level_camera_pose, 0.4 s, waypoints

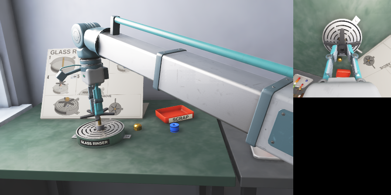R -174 260 762, 0 100 0, -51 0 86, 28. Base. Camera 362, -2 29 96, 100 6 0
R457565441500600500449500586028 B500500500

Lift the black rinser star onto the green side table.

R435563431500600500449500586000
